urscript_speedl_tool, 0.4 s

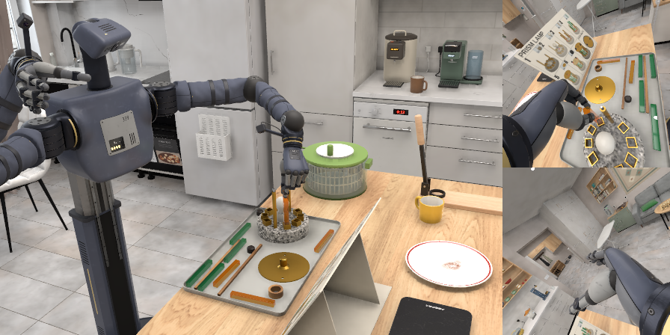R -369 219 959, 92 13 -37, -37 -5 -93, 96, tips 15 -12 123, 21 106 124, 4 106 125, -13 107 122, -28 104 102. L 63 696 1406, -21 98 -4, -17 1 98, 3, tips 15 -34 125, 16 -59 125, 6 -45 63, -10 -43 56, -22 -42 51. Camera 866, -2 40 92, 100 6 0

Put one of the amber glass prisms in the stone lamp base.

speedl(in_tool([0.000, 0.000, 0.000, 0.00, 0.00, 0.00]), a=5) # right
rq_move(0) # right
set_thumb([0.000, 0.000, 0.000]) # right
set_index([0.000, 0.000, 0.000]) # right
set_middle([0.000, 0.000, 0.000]) # right
set_ring([0.000, 0.000, 0.000]) # right
set_little([0.000, 0.000, 0.000]) # right
speedl(in_tool([-0.004, 0.000, 0.017, 0.00, 0.00, 0.00]), a=5) # left
rq_move(255) # left
set_thumb([-0.006, 0.033, 0.010]) # left
set_index([-0.005, -0.031, 0.012]) # left
set_middle([0.000, 0.000, 0.000]) # left
set_ring([0.000, 0.000, 0.000]) # left
set_little([0.000, 0.000, 0.000]) # left
